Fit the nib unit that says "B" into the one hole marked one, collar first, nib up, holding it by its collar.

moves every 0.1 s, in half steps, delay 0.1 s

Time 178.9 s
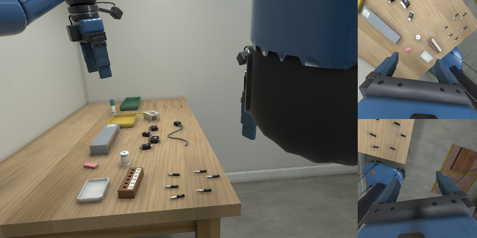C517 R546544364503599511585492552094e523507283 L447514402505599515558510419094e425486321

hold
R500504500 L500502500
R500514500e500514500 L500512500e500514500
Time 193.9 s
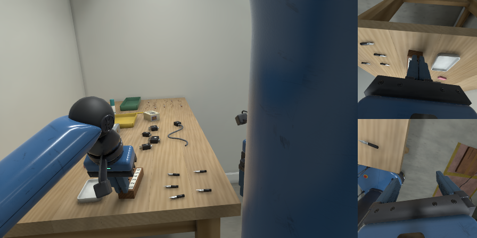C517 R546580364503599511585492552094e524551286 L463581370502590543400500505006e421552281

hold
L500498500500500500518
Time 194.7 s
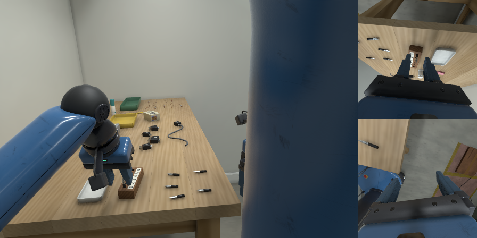C517 R546580364503599511585492552094e524551286 L463573368502588548400500505034e420552279

L498440486512500500500
L499454490510500501500
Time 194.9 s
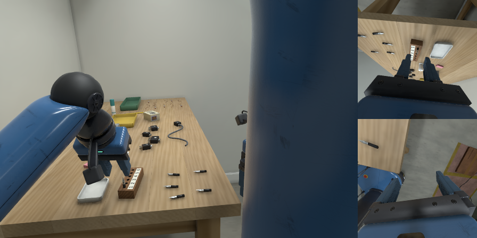C517 R546580364503599511585492552094e524551286 L463567367503585552400500505034e420552278

L499474496506500499500
hold
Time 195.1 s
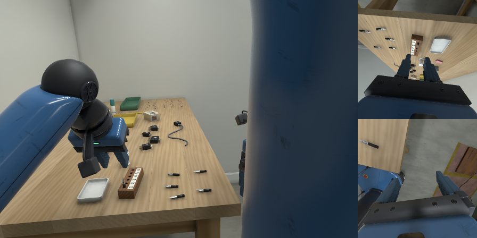C517 R546580364503599511585492552094e524551286 L463561365503583556400500505034e420552277

hold
hold
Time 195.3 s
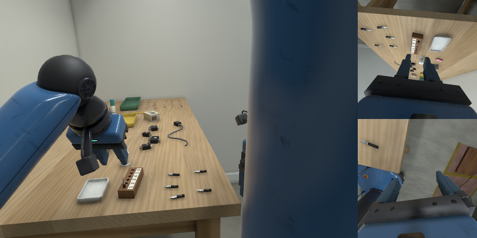C517 R546580364503599511585492552094e524551286 L463559365503582557400500505034e420552277

hold
hold
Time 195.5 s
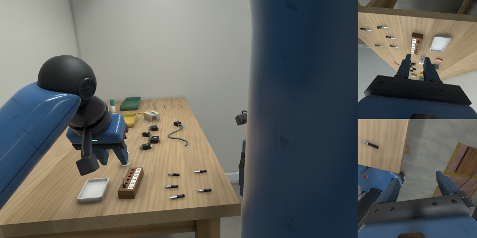C517 R546580364503599511585492552094e524551286 L463559365503582557400500505034e420552277

hold
hold
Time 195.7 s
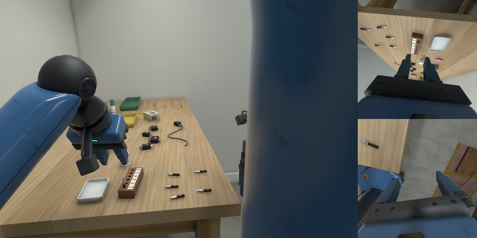C517 R546580364503599511585492552094e524551286 L463559365503582557400500505034e420552277

hold
hold
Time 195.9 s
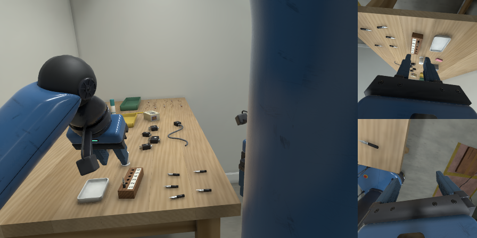C517 R546580364503599511585492552094e524551286 L463559365503582557400500505034e420552277

done
